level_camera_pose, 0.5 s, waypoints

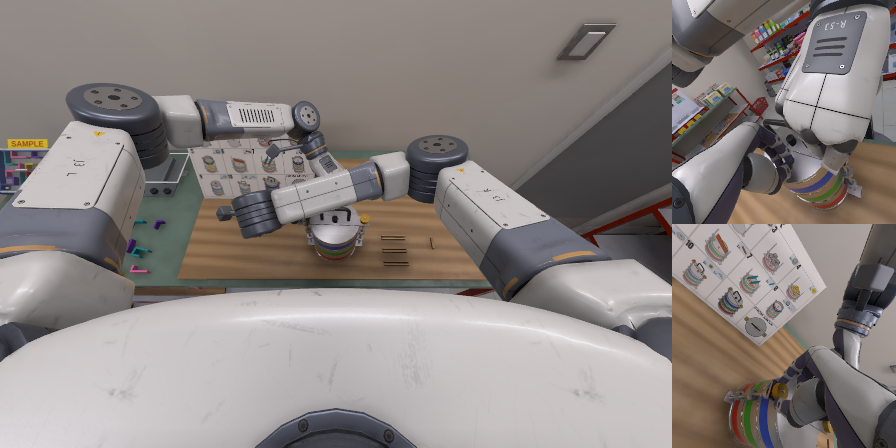R -85 526 291, 26 97 -2, 13 -1 99, 8, tips 11 31 124, 16 63 125, 7 45 62, -10 43 56, -22 41 51. L -17 534 335, 2 98 -21, -70 16 69, 0, tips 16 -47 121, 23 -54 124, 6 -52 121, -10 -43 56, -22 -41 51. Base. Head 0 63. Camera 718, 0 89 46, 100 0 0
R479631323526597498513499599008t500500500i500500500m500500500r500500500l500500500 L496633334502598479430516569000t500500500i500500500m500500500r500500500l500500500 B500500500 E500500

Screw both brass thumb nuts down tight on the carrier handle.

R479632324526597496519499598000t516544475i509456473m500499500r500500501 L495638334500598479430515569000t500499500i499503499m500500502
